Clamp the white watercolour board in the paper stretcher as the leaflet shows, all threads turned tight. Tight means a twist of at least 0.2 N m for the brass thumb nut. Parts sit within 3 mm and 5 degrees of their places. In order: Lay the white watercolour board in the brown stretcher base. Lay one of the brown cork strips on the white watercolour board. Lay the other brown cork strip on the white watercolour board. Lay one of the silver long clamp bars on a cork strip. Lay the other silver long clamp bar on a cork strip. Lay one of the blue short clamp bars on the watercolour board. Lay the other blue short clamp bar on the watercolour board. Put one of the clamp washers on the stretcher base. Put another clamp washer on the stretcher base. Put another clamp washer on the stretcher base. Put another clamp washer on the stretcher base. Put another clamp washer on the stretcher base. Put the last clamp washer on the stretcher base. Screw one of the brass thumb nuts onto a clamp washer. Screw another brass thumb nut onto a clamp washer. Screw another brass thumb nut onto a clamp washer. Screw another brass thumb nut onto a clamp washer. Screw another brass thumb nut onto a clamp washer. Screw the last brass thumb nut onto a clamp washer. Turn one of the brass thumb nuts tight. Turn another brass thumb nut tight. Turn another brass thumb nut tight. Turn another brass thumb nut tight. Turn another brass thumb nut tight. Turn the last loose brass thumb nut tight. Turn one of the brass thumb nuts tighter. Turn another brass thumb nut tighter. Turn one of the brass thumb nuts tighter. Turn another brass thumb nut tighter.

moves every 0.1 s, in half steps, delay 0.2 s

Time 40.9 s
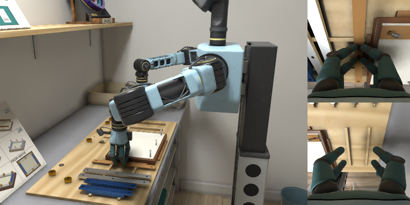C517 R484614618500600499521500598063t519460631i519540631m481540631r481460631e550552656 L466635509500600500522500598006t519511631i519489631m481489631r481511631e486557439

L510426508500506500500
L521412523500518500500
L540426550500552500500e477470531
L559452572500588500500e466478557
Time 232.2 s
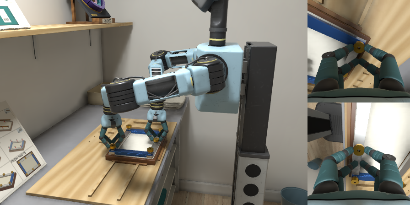C517 R503628549500600500402500520020t519482631i519519631m481510628r481490628e509555623 L456627530500600500401500487020t519518630i519482630m481494626r481506626e477555459

R515500483500644500500t500504499m500501500r500499500 L520498489500640500500r500498499
R511500480500644500500i500495498r500499500 L517498485500640500500m500502499e503486484
R507500478500644502500i500494498 L513498482500640500500e503482482
R503500480500642500500r500501500 L509498480500640500500t500491497i500515494m500501499r500498499
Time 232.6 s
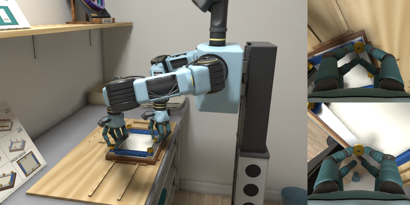C517 R506628547500600500453500588021t519482631i519519631m481513629r481488629e510561622 L460627529500600500425500566020t519518630i519482631m481494626r481507626e477554457

R497500480500642500500t500505498i500493498m500499499 L505498480500640500500i500514495m500501500r500499500
R493498482500644500500 L499498480500640500500t500492498
R489500484500644500500m500499500 L495498482500640500500i500514495m500501500
R484500487500644502500t500506498i500492498m500498500r500502499 L491498484500640500500r500499500
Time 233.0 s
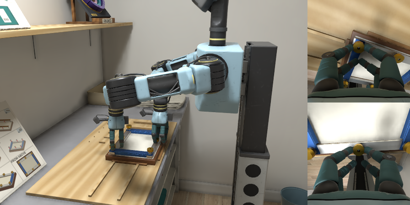C517 R506628543501600500536500593021t519481631i519519631m481514629r481488629e511568619 L461627525500600500500500600020t519518630i519482631m481493626r481507627e478551454

R482500491500644500500t500507498i500490497m500496499r500503498 L487498485500640500500t499493498i500513496m500500499r500500499
R480498497500644500500t500508498r500504499 L484498489500640500500i500512496m500499500r500501500
R482498501500642500500t500507498r500502499 L482498493500640500500t500494498i500511496r500502500e498486502
R482500505502642500500i500491497m500499500 L482498497500640500500m500498501r500502501
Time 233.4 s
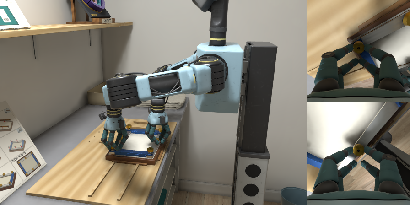C517 R503628540501600500595499532020t519482631i519519631m481512629r481489629e512574616 L459627522500600500575500566021t519518631i519482631m481493627r481508627e479550451

R484500509502642502500t500505499i500492498m500502501r500498501 L480498503500640500500m500499501
R485500515500644502500t500504499i500493498m500503501r500497501e522528503 L482498507500640500500t500493498i500512496m500501500r500499500
R489498520500644502500i500494498m500504501r500496501 L484498511500640500500
R493498520500636500500t500503499i500496499m500504501r500496501 L485498513500632500500
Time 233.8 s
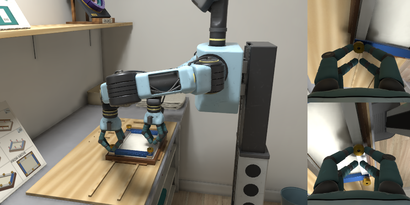C517 R499628541501600500586499448020t519482631i519519631m481510628r481491628e516581615 L456627521500600500599500488021t519519631i519482631m481492627r481509627e478548451

R495500516500594500500 L492498512500592500500
R500500508500548500500t500504499i500494499m500501501r500499501
Rt500506498i500492497m500498499r500502499 L502498502500514500500i500511496m500499500
Ri500490497m500496499r500504499 Li500510496r500501500
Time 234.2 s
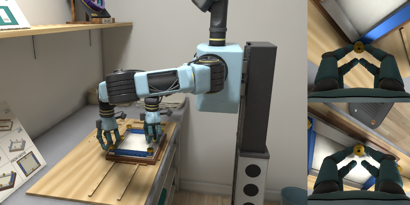C517 R497628544501600499523499403021t519481631i519519631m481514629r481487629e520585616 L453627523501600500563499422021t519519631i519482630m481493627r481508627e477548454

Ri500491497m500497499r500503499
Rt500504499i500494498m500499500r500501500 Lt500495498i500508497
R502498500500498500500t500501499i500498499m500501500r500499500 L502498500500496502500t500498499i500503499
R502498500500494500500t500499500i500501500m500503500r500497500 L504498500500494502500t500501500i500499500
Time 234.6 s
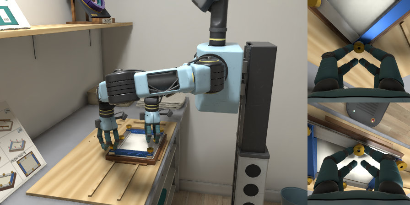C517 R497628544500600499517499401020t518482631i519519631m481512629r481489629e520586616 L453627523501600500558499418021t519519631i519482630m481492627r481509627e477548454

R502498500500492500500t500497500i500503500m500505501r500495501 L504498500500492500500t500503500i500497500m500497500r500503500
R504500498500484502500t500495500i500505500m500506501r500494501 L504498500500484500500t500504500i500496500m500495500r500504500
R506500492500448502500 L508498494500448500500
R509500486500406500500t500498500i500502500m500505501r500494501 L514498491500406500500t500501500m500492502r500507502
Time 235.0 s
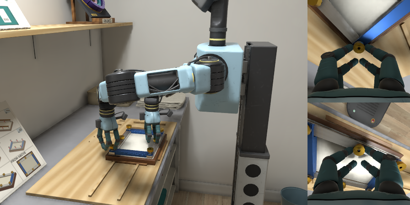C517 R497628544501600499520499402024t518480631i519521631m481514629r481487629e520586616 L453627523500600500560500420024t519521631i519480631m481491627r481510627e477548454

R513498482500374500500m500505501r500494501 L518500489500374500500m500491503r500509503
R515498485500364500500m500505501r500494501 L522500491500364500500m500491503r500509503e505498486
R518498489500362500500m500504501 L522500497500362500500
R522498493500362500500 L524498501500362500500t500501500m500496501r500504501
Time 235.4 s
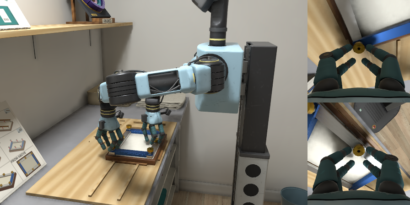C517 R498628542500600500561500421031t518477631i519524631m481519630r481481630e517582616 L455626522500600500589500455030t519523631i519477631m481484629r481516629e478549452

R524498497500362500500 L524498507500360500500i500499501
R524498501500360500500 L524498511500360500500m500498501
R524500505500360500500 L519500515500360500500
R522500509500362498500 L515500517500360500500
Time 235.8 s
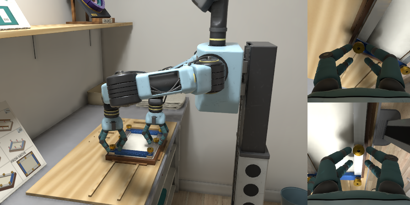C517 R502628540500600500600500493031t518477631i519524631m481523631r481477631e513576616 L458626521500600500593500537031t519524631i519477631m481478630r481523631e479549451

R519500515500362498500 L511500520500362500500e495506516
R515498519500362500500 L507498522500362500500
R511498520500360500500 L503498522500362500500
R507498520500362500500 L499498522500360500500
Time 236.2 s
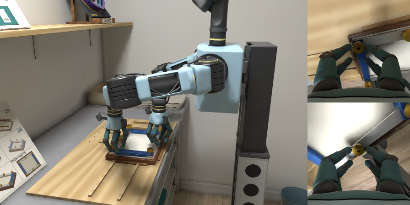C517 R505628542501600500571499570031t518477631i519524631m481523631r481477631e511570617 L461627524500600501534499594032t519524631i519476631m481476631r481523631e478551452

R505500520500362500500 L495498520500360500500
R499500522500362500500 L489500518500360500500
R493500522500360500500 L487500516500362500500
R489498520500360500500 L484498511498360500500e495504520
